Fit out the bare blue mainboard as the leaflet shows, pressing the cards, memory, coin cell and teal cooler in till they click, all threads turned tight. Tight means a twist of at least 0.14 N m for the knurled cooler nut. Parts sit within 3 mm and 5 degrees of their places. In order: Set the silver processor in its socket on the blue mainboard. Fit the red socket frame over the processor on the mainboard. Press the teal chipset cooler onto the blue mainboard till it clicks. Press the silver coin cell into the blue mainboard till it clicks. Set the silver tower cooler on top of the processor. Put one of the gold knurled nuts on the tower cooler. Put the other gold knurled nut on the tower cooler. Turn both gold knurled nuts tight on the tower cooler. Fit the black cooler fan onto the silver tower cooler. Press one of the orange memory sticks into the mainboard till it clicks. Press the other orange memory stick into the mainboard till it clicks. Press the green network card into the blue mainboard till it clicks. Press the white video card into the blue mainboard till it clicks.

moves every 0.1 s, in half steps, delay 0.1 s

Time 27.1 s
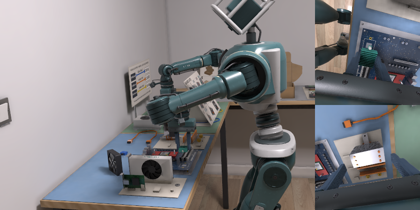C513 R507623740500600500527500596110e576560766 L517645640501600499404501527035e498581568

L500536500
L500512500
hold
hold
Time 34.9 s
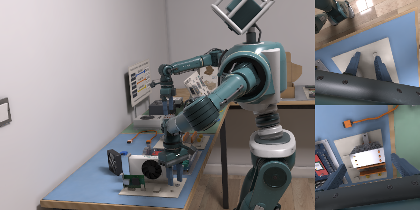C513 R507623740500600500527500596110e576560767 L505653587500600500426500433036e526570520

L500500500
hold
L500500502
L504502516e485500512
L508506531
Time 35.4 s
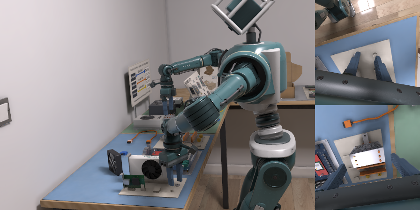C513 R507623740500600500527500596110e576559767 L505653587500600500429500430036e525570521

L510508537
L510510533
L504518522
L501526508
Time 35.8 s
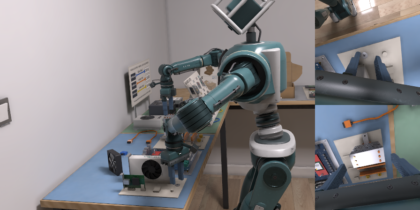C513 R507623740500600500527500596110e576559766 L507655594500600500429500430036e520573526

L500520500
L500508498
hold
hold
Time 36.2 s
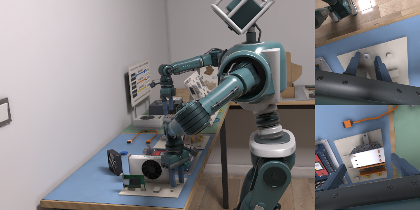C513 R507623740500600500527500596110e576559766 L507658594500600500429500430036e520574526

L500502500
L500504500500498500500
L502506500
L502506500
L500504500
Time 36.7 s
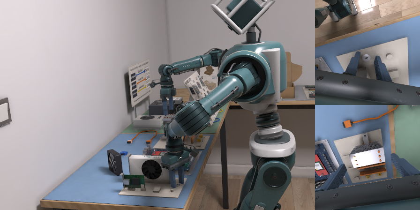C513 R507623740500600500527500596110e576559766 L507659594500600500429500429036e520575526

L500504500
L500500500
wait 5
L500500500500500500479
hold
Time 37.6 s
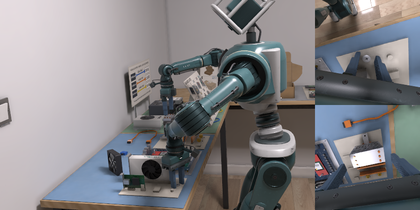C513 R507623740500600500527500596110e576559766 L507659594500600500429500429036e520575526

hold
hold
hold
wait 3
L500490500
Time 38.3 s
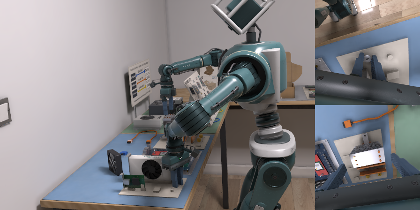C513 R507623740500600500527500596110e576559766 L507659594500600500429500429019e520575526

L502480502
L517468508
L533460523
L540454548
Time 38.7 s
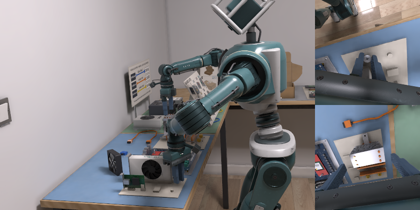C513 R507623740500600500527500596110e576559766 L511653597499600500429500429019e520574526

L534456573
L514472593
L493490603e433524602
L484500606
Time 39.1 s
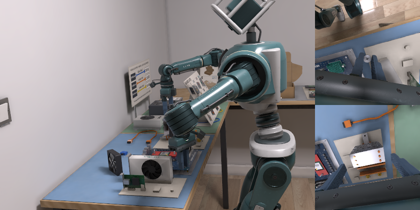C513 R507623740500600500527500596110e576559766 L514647612499600500429500429019e512577536

L480502607498500500500
L480502609
L480500609
L478502609
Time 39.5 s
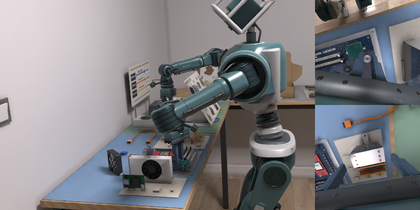C513 R507623740500600500527500596110e576559766 L510647638500600499429499429019e500583565

L479508603
L486522572
L492532539
L496526515
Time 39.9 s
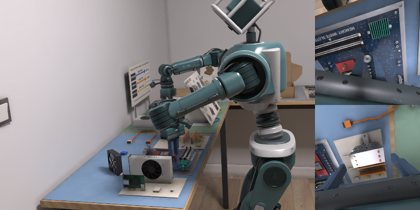C513 R507623740500600500527500596110e576559766 L506651654499600499429499429019e499586580

hold
hold
hold
L502502498
L502506498500502500500
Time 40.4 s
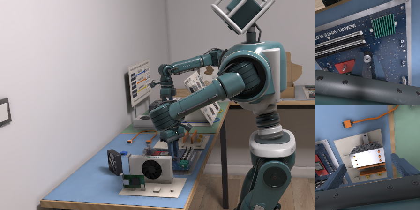C513 R507623740500600500527500596110e576559766 L506652654499600499429499429019e499586581

L502510500
L500512500
L500512500
L500512500502500502500
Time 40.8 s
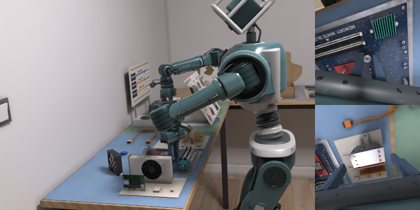C513 R507623740500600500527500596110e576559766 L507654654499600499429499430019e500588581

L500510500
L500500500500500500500
hold
hold
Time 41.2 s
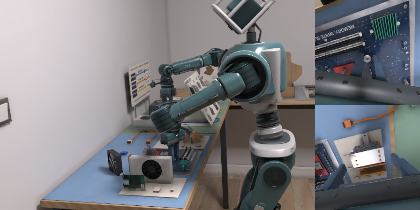C513 R507623740500600500527500596110e576559766 L507655654499600500429499430019e500588581

hold
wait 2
L500500500500500500510
L500500500500500500507
hold
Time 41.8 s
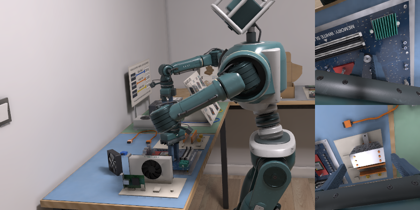C513 R507623740500600500527500596110e576559766 L507655654499600499429499430025e500588581

hold
hold
L500496500
L500490500
L498488500
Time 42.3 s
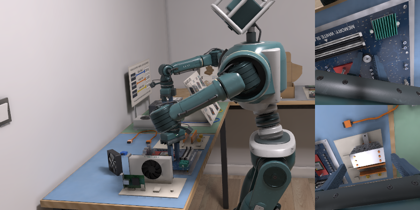C513 R507623740500600500527500596110e576559766 L507654654499600500429499430026e500587580

L496494502
L496498504
hold
hold
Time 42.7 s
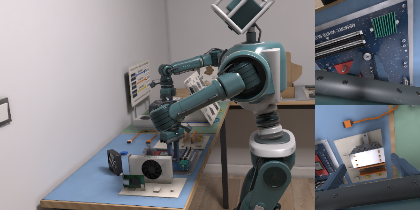C513 R507623740500600500527500596110e576559766 L506653655499600500429499430026e499587581

L498500500500500500474
hold
L500500500
hold
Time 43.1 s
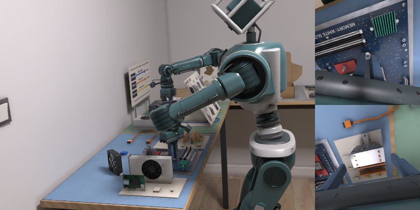C513 R507623740500600500527500596110e576559766 L506653655499600500429499430003e499587581

hold
L500504500
L500508500
L500510500
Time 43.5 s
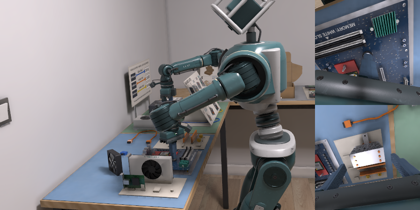C513 R507623740500600500527500596110e576559766 L506654655499600499429499430000e499587581

L500512498
L502516498
L502522496
L502526496
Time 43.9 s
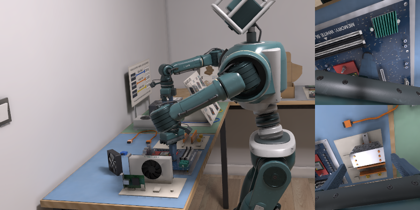C513 R507622740500600500527500596110e576559766 L506655655498600500429499430000e500588581

L502532496
L502536496
L502538496
L501540494
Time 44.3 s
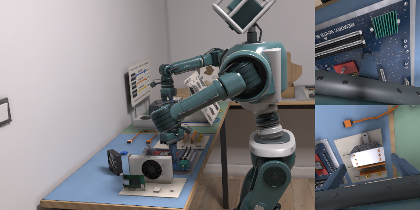C513 R507622740500600500527500596110e576559766 L506655655498600500428499430000e500588581

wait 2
R496520500 L502524496
R498536502500500500500 L502510496500500500500
R498546502 L502498498
R500540500 L502486498500504500500
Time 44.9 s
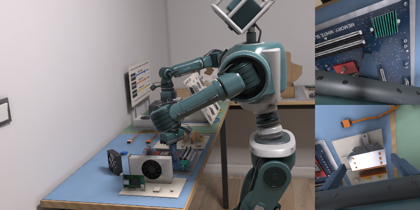C513 R507627740500600500527500596110e576561766 L506655655498600500428499430000e500588581

R502534498 L501478490500522500500
R500526500500500500470 L502474480500542500500
R500514500 L503476470500556500500
R500504500 L504474467500564500510
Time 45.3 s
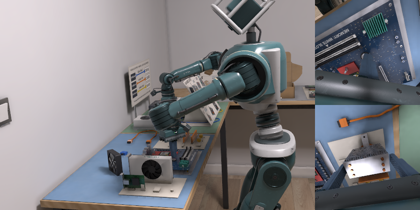C513 R507634740500600500527500596100e575563766 L506651652498600500416499446000e499585578

L504474465500568500507
L504472465500568500505
L504472465500570500500
L504474465498570500504
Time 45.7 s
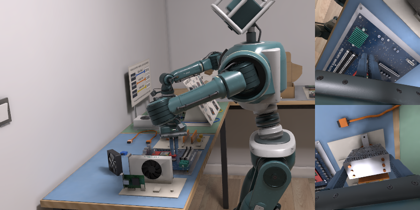C513 R507634740500600500527500596091e575563766 L507644643499600501400499499008e497577569

L504474465498570500500
L504474465498568500503
L502472466500568500500
L502472466500568498503
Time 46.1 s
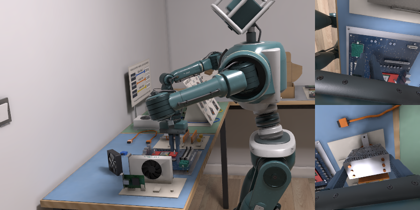C513 R507634740500600500527500596091e575563766 L508638636499600501412499547013e497571562

L504474465498568498500e503466472
L504474465498568500503
L504472465500570500500
L502472464500570500500
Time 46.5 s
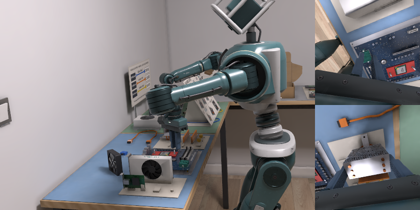C513 R507634740500600499527500596091e575563766 L509632629500600500445500584019e498565555

L502474464500568500500
L502474466498568502505
L504472465498570500500
L504472467500568500505
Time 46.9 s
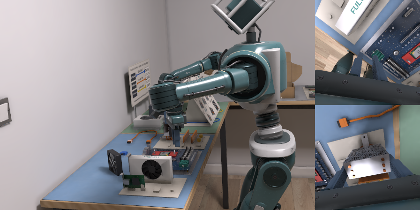C513 R507634740500600500527500596091e575563766 L509626621499600499492501600024e501560548

L503476472500560500500
L501482476500548500500e513484476
L500490486500528500500e507486487
hold
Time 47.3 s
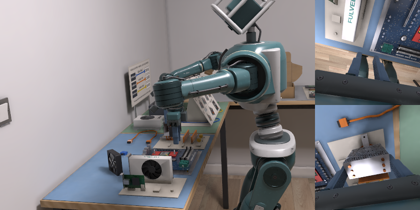C513 R507634740500600500527500596091e575563766 L510622616499600500527500596029e504557542

hold
hold
R500472498500500502500
R499448490
R493446453
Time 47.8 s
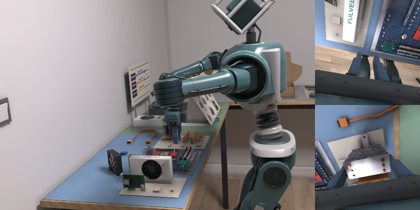C513 R507631740500600500527500596091e576562766 L510622616499600500527501596029e504557542

R488464411
R481478387e441492476
R481486385e430492468
R483490383
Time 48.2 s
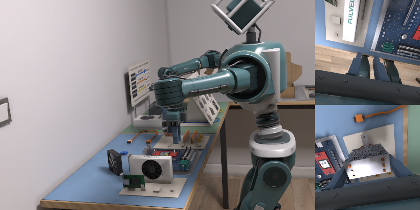C513 R504624721500600500527500596091e565560762 L510622616499600500527501596029e504557542

R485490385
R483490385
R483492385
R483492385
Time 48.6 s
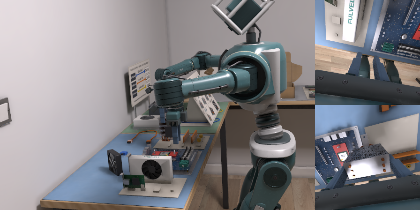C513 R501623697500600500527500596091e549561751 L510622616499600500527501596029e504557542

R486492391
R488500415
R492510443
R497510472
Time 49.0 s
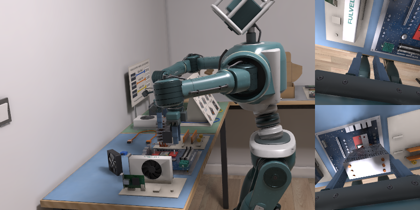C513 R498623677500600500527500596091e538562739 L510622616499600500527501596029e504557542

hold
R500498500
hold
R500498500500500498500
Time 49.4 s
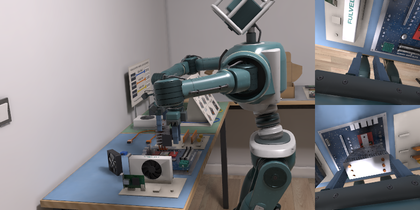C513 R498624675499600500527500596091e538563738 L510622616499600500527501596029e504557542

R500502500
R500506500
R500510502
R500510500
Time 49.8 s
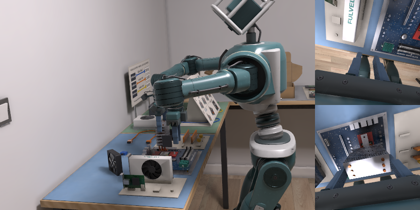C513 R498625675500600500527500596091e538564738 L510622616499600500527501596029e504557542

R500510500
R500508500
R500508500
R500510500
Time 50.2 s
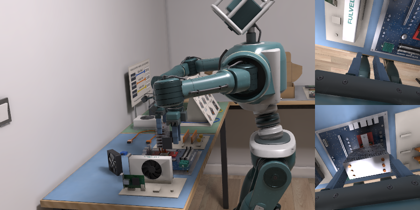C513 R498628675500600500527500596091e538565738 L510622616499600500527501596029e504557542

R500510500
R500508500
hold
R502502500
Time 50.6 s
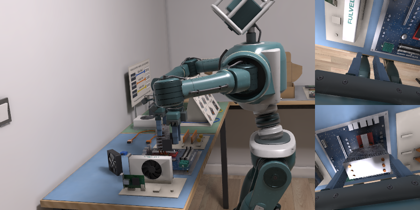C513 R498629675500600500527500596091e538566738 L510622616499600500527501596029e504557542

hold
hold
R500498500
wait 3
R500500500500500500513
hold
hold
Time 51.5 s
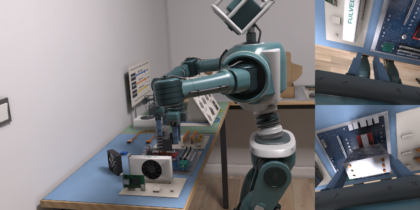C513 R498629675500600500527500596100e538566738 L510622616499600500527501596029e504557542

hold
R500494500
R500478500
R500464500
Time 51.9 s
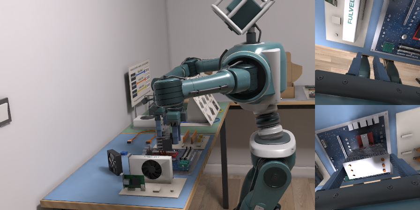C513 R498628675500600500527500596104e538565738 L510622616499600500527501596029e504557542

R498460500
R508462497
R527468493
R552480494
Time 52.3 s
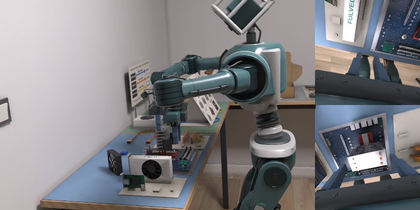C513 R499620674500600500527500596104e538561739 L510622616499600500527501596029e504557542

R570496514501500506500
R575514538503500512492
R567536559504500514500
R558548570504500516481
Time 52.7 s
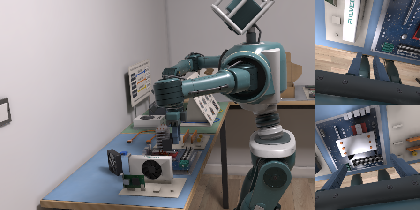C513 R513621679494600501527500596099e547562749 L510622616499600500527500596029e504557542

R553552575506500515500
R553552575506500515487
R553552577506500515500
R553552577506500515487
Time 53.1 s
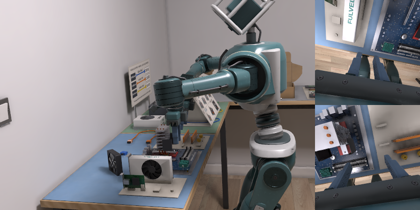C513 R524632695483598505527500596074e566566762 L510622616499600500527500596029e504557542

R553550577506500515500
R551550575506500517487
R551550575506500517500
R548546567506500515482
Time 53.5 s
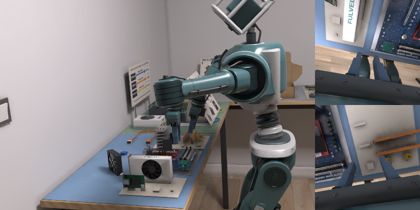C513 R535642710471595508527500596052e590568769 L510622616499600500527500596029e504557542

R538536554503500512500
R524524538503498508500
R510510519
hold
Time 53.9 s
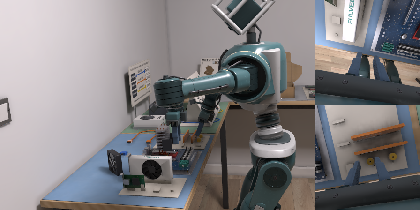C513 R542649720464593510526500596036e603567770 L510622616499600500527500596029e504557542

R500500500
hold
R500508500
R498526498500502500500
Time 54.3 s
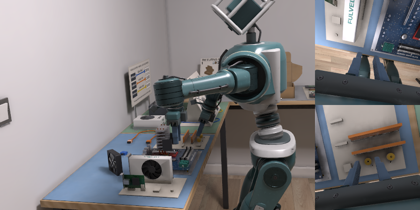C513 R542650721464593510526500596036e603567770 L510622616499600500527501596029e504557542

R498538498
R500536498
R500524500
R500512500
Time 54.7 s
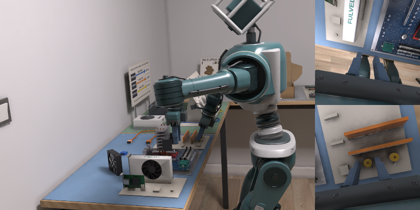C513 R542656720464593510527500596036e599570769 L510622616499600500527501596029e504557542

R500504500
hold
R500500500500500502480
hold
